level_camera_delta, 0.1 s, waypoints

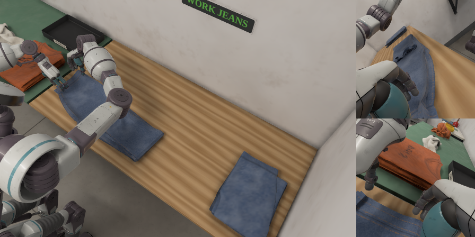R -548 1284 1269, 2 99 -15, -80 11 59, 58, tips 21 19 153, 30 97 155, 6 97 155. L -641 1297 1153, 15 99 1, -81 12 57, 58, tips 22 -19 153, 30 -97 155, 6 -97 155. Base. Camera 1348, 4 81 58, 100 -4 0

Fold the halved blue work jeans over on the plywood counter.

R497511500500499500501t500500500i500500500m500500500 L500505500500499500499t500500500i500500500m500500500 B500500500
